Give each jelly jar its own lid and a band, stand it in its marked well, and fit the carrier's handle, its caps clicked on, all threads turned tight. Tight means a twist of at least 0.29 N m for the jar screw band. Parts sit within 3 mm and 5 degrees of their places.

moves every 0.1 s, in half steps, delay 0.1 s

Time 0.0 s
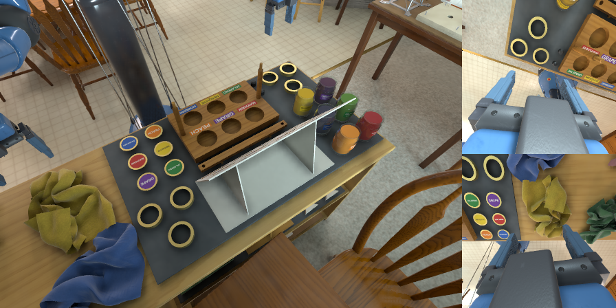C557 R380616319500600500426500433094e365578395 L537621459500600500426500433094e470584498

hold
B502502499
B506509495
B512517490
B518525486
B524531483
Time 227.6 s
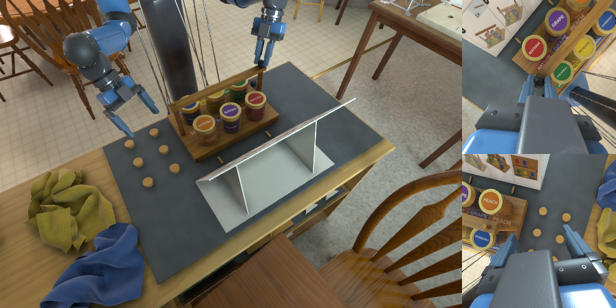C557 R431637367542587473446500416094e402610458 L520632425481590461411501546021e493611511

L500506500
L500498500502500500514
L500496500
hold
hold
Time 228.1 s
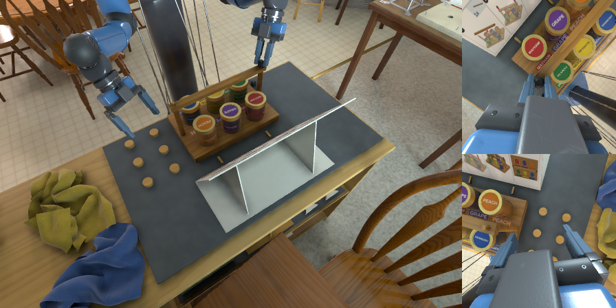C557 R431637366542587473446500416094e402611458 L520632425481590462411500546026e493611511

hold
hold
L500498500
L500488502
L503476506
L501472514
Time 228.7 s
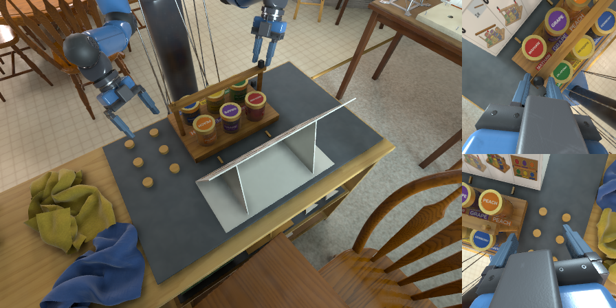C557 R431637366542587473446500416094e402610458 L520631425481590462411500546035e493611510

L500476524502502500500
L496492547502506500500
L492512567500508500500
L488534575500510502500
L490554573500514500500
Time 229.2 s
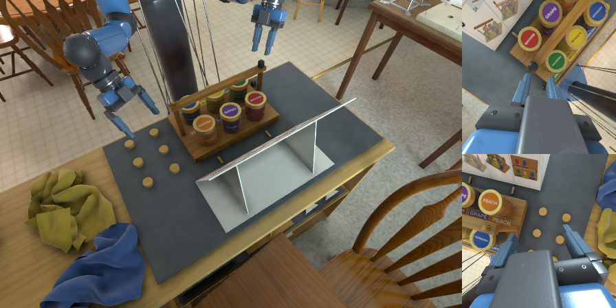C557 R431637366542587473446500416094e402610458 L520627433480591463413500548035e489610515

L495572557500516500500
L497584540500516500500
L500592528502516500500
L502594520502514500500
L499588514500512498500
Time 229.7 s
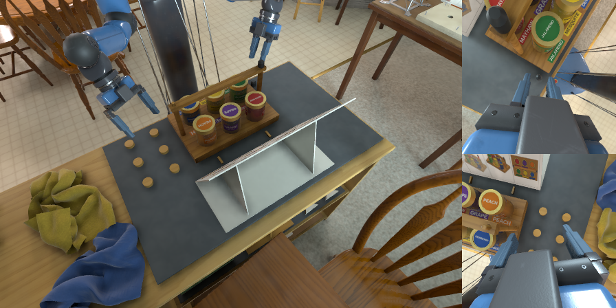C557 R431637366542587473446500416094e402610458 L518645449474590466420500560035e478608525

L497578510500510498500
L497556506
L496532502500502500500
L498514502
L500504500
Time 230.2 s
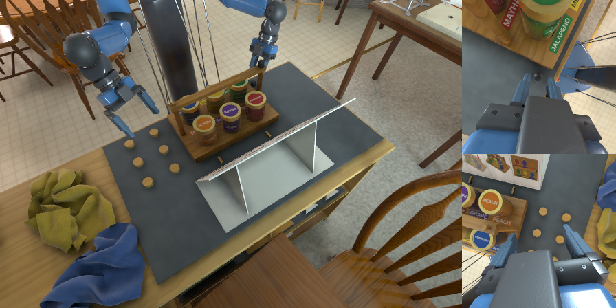C557 R431637366542587473446500416094e402610458 L517667452471591469426500567035e476608526

L500500500
hold
L500500500
L498512498
L496526496
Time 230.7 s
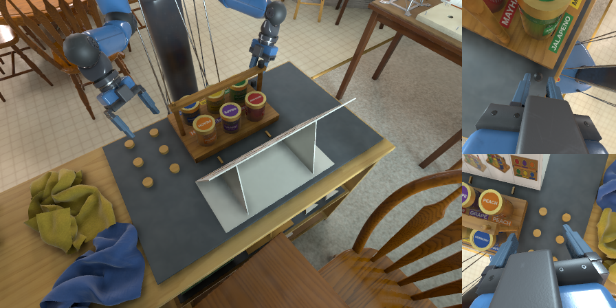C557 R431637366542587473446500416094e402610458 L517668452471591469426500567035e476608526

L496530494
L496528494500502498500
L498520496
L498514498500500500500
hold
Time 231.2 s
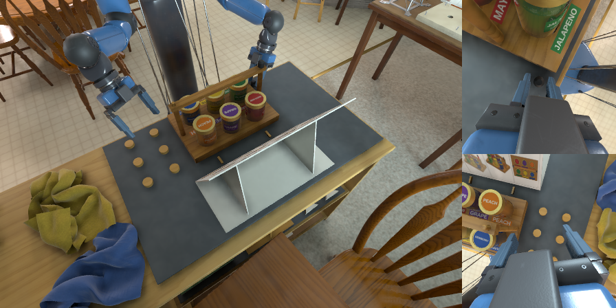C557 R431637366542587473446500416094e402610458 L516675451471591469427500568035e477608526

hold
L500500502500500500465
hold
L500500500
hold
hold
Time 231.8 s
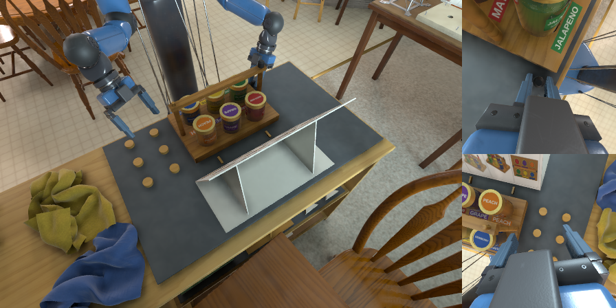C557 R431637366542587473446500416094e402610458 L516675451471591469427500568021e478608525

hold
L500496500
L500486500
L496472500
L482452498
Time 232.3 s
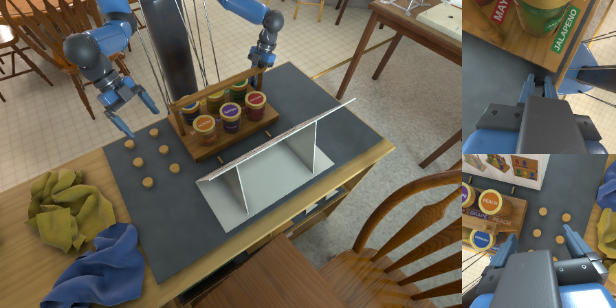C557 R431637366542587473446500416094e402610458 L516673451471591469427500568020e477608526

L465438493
L447432487
L434432480498500502500
L428436474
L425438468
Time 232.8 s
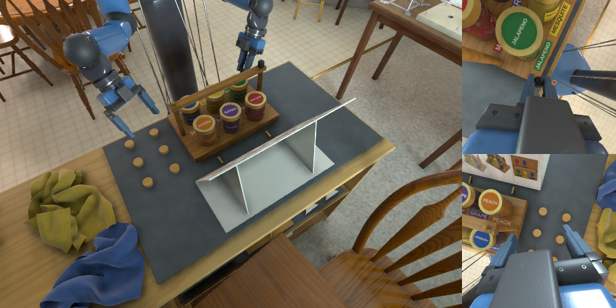C557 R431637366542587473446500416094e402610458 L503656448472591469426500568020e478606534

L426440460498500502500
L430446452
L433450442498500504500
L436452435
L440458427
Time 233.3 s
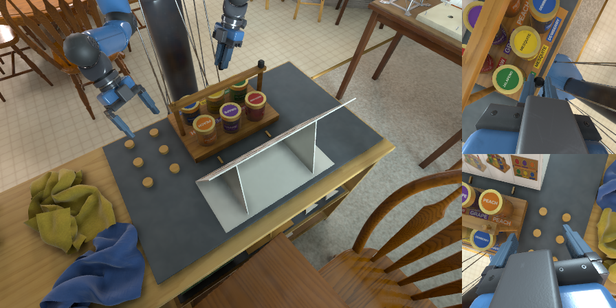C557 R431637366542587473446500416094e402610458 L483641435471590468426500567020e490608532

L445464420
L449468416
L452474414
L452478414500500500500
L452480414500500498500
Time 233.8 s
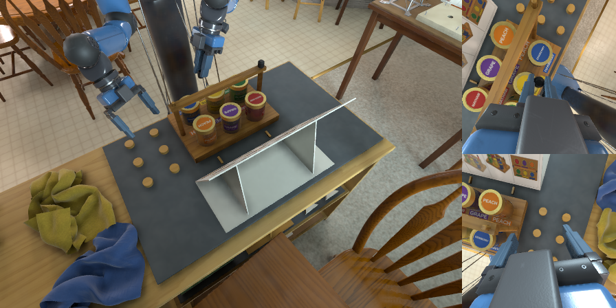C557 R431637366542587473446500416094e402610458 L468632412470590468426500568020e493611507

L452482412
L452486412500500500500
L455490418
L458490427500500500500
L469492446
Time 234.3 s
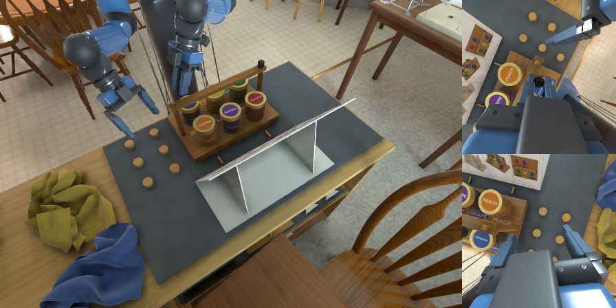C557 R431637366542587473446500416094e402610458 L455628389471591469426500568020e488606481

L481496467
L493500487
L500498496
hold
hold
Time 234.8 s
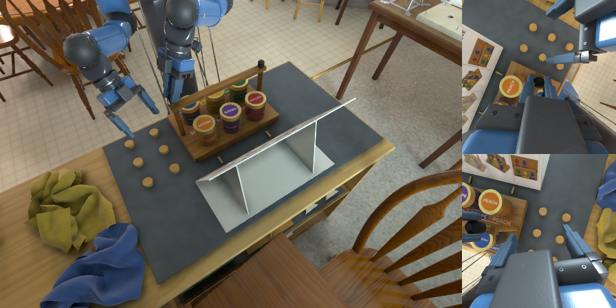C557 R431637366542587473446500416094e402610458 L451627382471591469426500568020e485603473

L500506500
L500510500
L500510502
L500510502
L500508502
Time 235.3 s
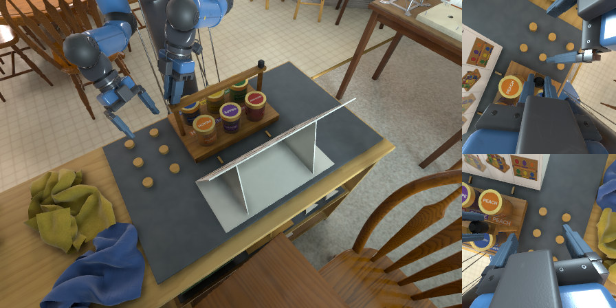C557 R431637366542587473446500416094e402610458 L451629382471591469426500568020e485603474

L500504500
L500502500
hold
hold
L500506500
L500512500
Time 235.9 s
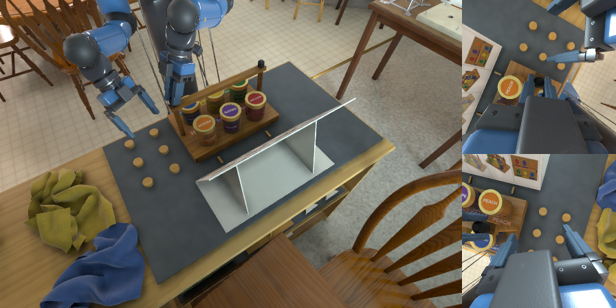C557 R431637366542587473446500416094e402610458 L451630382471591469426500568020e485603474

L500516500
L500516502
L500518502
L500520502
hold
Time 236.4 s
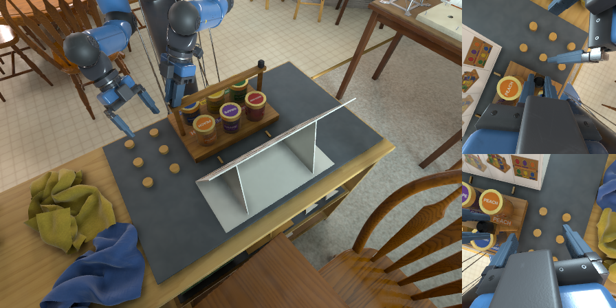C557 R431636367542587473446500416094e402610458 L451632382471590468426500568021e485603475

L500518502
L500510502
L500500502504500498514
L500498502
hold
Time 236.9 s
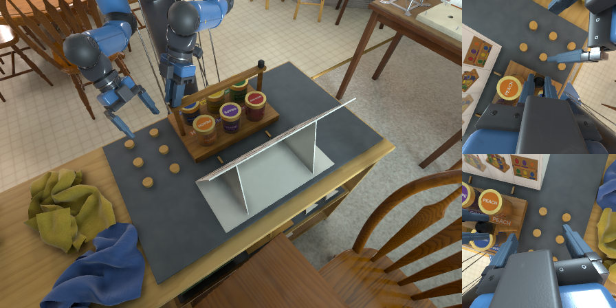C557 R431637366542587473446500416094e402611458 L451632382471590468426500567021e485604475

hold
hold
hold
L500498500
L502486502
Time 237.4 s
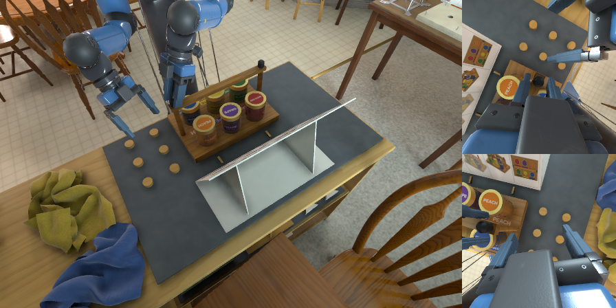C557 R431637366542587473446500416094e402610458 L451632383472591469426500568035e485603475

L506474505500500500540
L513472513500500500540
L524478522500496500540
L544490540500490500540
L561498557500486502540
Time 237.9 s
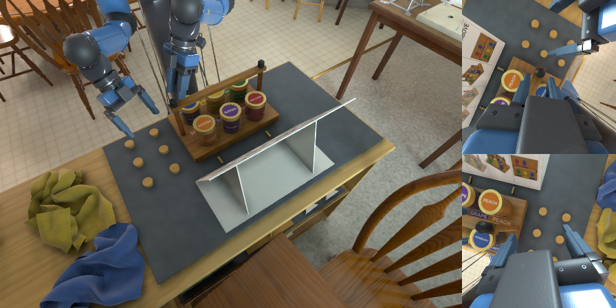C557 R431637366542587473446500416094e402610458 L455626386472591468425500566041e486604476

L572498566498482502540
L576498572498478500531
L579498574498476500500
L579498574498474502500
L577494574498472502500
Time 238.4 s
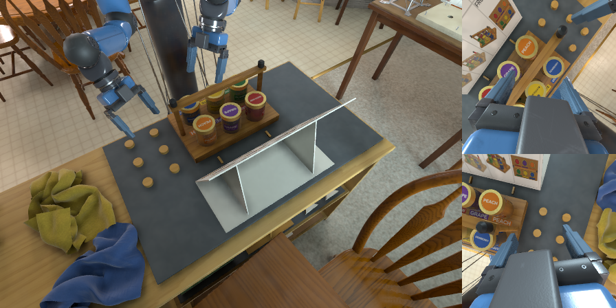C557 R431637366542587473446500416094e402610458 L474625403477590462414500552094e492610496

L576490572498472500500
L578488572498470500500
L580488569498470500500
L586494563498470500500
L591502556498470498500
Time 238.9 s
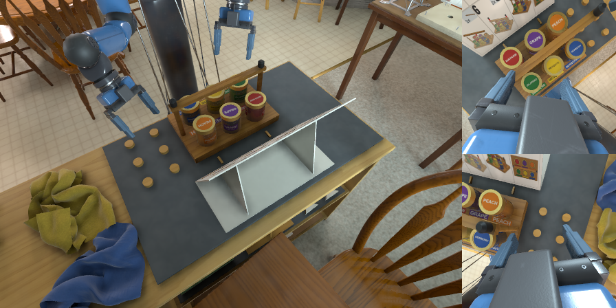C557 R431637366542587473446500416094e402610458 L498622425488588454403499524094e492610518

L596512546498472498500
L599522536498474500500
L601532525498474498500
L600540518500476498500
L595544510500480498500
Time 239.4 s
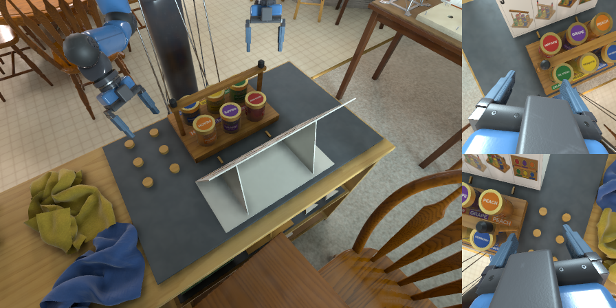C557 R431637366542587473446500416094e402610458 L525628435500587451400500499094e483609525

L589542504500484498500
L564534502500488498500
L540522501
L520510500
L506502501500498500500
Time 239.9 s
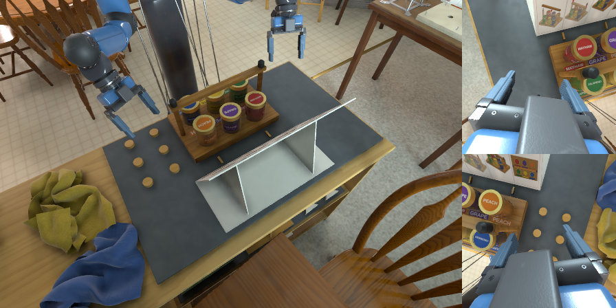C557 R431637366542587473446500416094e402610458 L542636436506587451401500488094e484610518

hold
hold
hold
hold
hold
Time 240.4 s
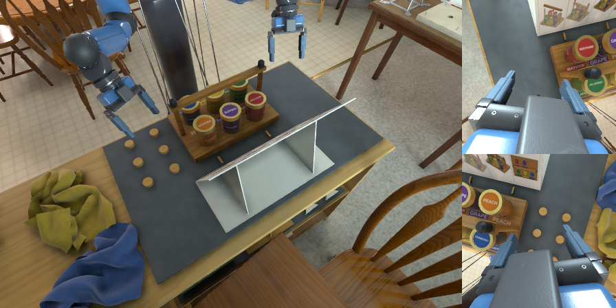C557 R431637366542587473446500416094e402610458 L543637436506587451401500488094e484610518

hold
hold
hold
hold
hold
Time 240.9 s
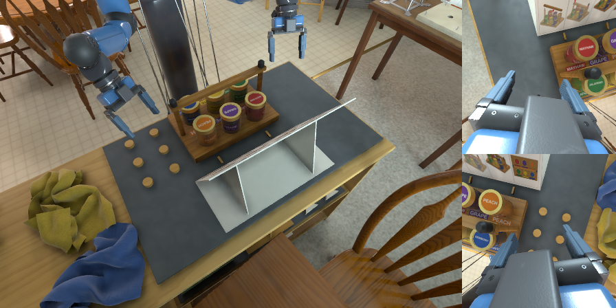C557 R431637366542587473446500416094e402610458 L543637436506587451401500488094e484610518

done
